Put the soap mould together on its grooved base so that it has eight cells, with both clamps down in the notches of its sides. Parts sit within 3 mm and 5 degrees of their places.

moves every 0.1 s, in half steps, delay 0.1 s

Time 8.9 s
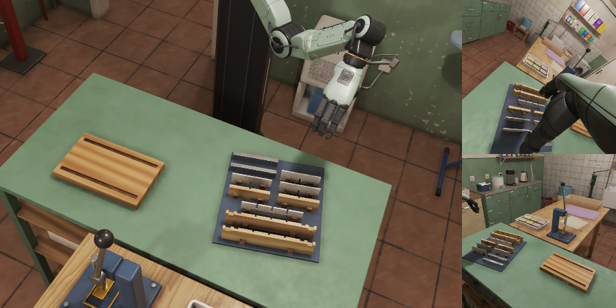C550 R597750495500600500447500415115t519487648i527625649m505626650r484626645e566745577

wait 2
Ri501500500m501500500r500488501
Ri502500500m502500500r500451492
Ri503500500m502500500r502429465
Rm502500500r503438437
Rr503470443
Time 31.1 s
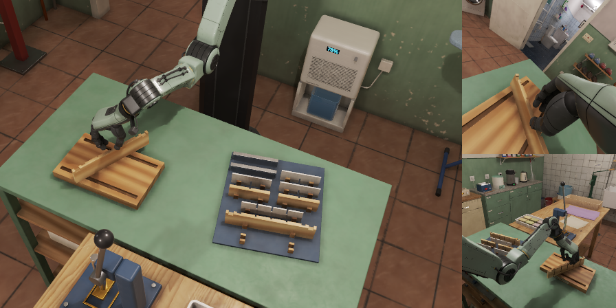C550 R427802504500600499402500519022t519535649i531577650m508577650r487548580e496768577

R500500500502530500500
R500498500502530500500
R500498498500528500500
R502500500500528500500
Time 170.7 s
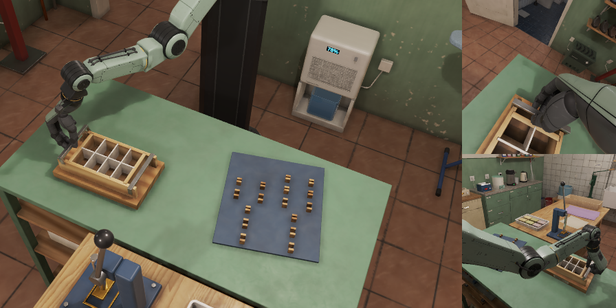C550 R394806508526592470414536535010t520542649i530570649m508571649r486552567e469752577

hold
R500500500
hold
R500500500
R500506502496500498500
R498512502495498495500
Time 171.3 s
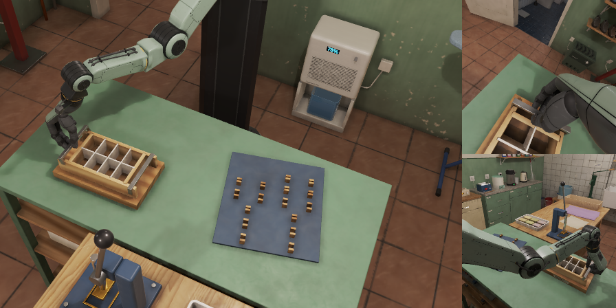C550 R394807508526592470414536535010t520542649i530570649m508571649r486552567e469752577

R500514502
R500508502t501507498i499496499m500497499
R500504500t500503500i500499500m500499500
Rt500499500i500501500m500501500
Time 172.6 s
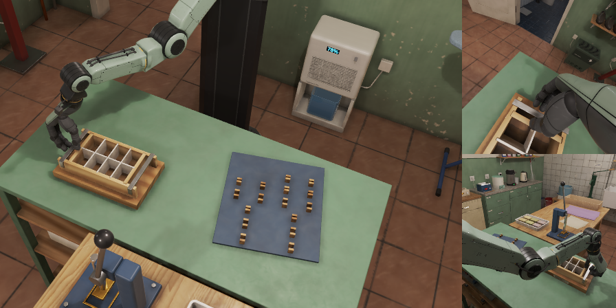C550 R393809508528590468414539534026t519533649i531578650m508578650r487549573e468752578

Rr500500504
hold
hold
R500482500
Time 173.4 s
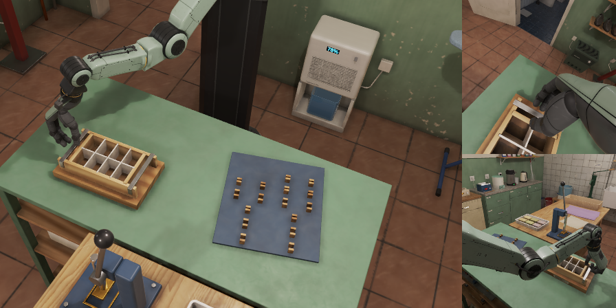C550 R395802508528591469413538532028t519533649i531580650m508580650r487548579e469753578

R580462502511476509500t500489500i500510500m500511500
R588470503511474511500
R591472501509472511500t500496500
R590474503509472511500
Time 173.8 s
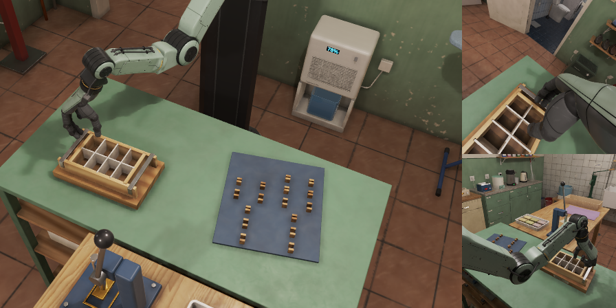C550 R411793509525595480406529520053t519520649i531592650m508592650r487548579e480761579

R588474503511472511500
R590472503509472511500
R590472503509474511500
R590474505509474511500
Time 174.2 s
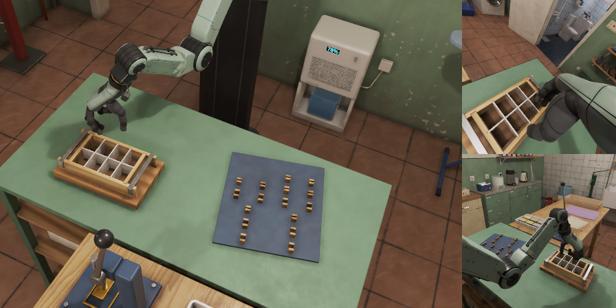C550 R430786510518598490402518501055t519519649i531593650m508593650r487548579e492769581

R590474503506474513500
R590474503504474513500
R588476505504474513500
R576478505505478511500
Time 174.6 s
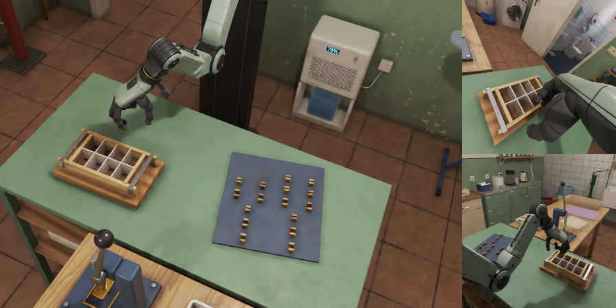C550 R450780511509600497402508483055t519519649i531593650m508593650r487548579e503774584

R562482504505482509500
R542488501503488506500
R524492499502492502500
R512498499
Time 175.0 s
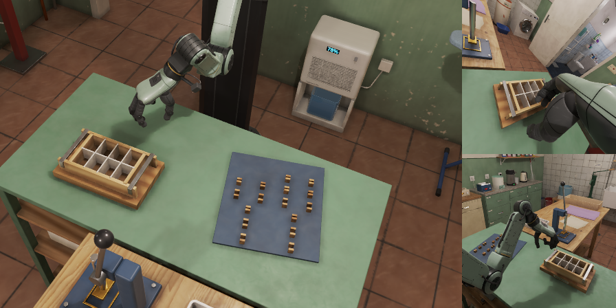C550 R463776512501600500405501470055t519519649i531593650m508593650r487548579e510776586

R504500500
R500500500500500500500
hold
hold
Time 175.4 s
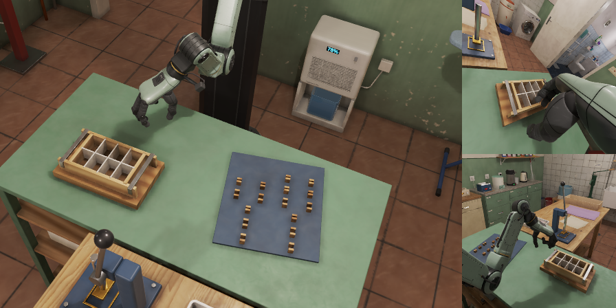C550 R465776512501600500405501468055t519519649i531593650m508593650r487548579e511776586

hold
hold
hold
hold
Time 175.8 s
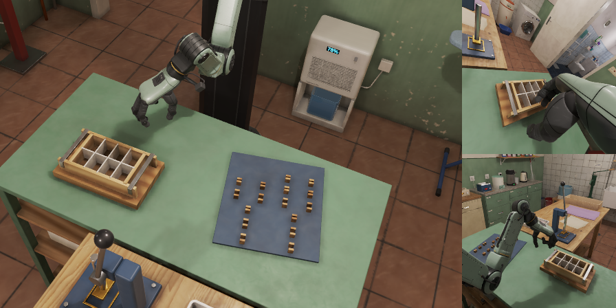C550 R465776512501600500405501468055t519519649i531593650m508593650r487548579e511776586

hold
hold
hold
hold
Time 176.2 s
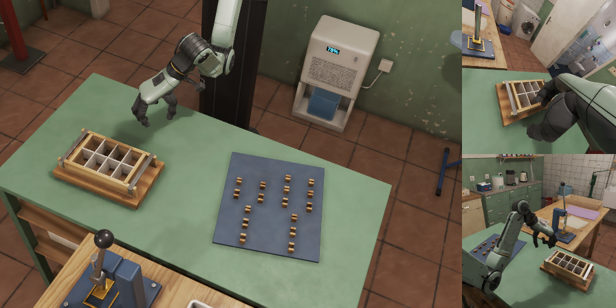C550 R465776512501600500405501468055t519519649i531593650m508593650r487548579e511776586

done
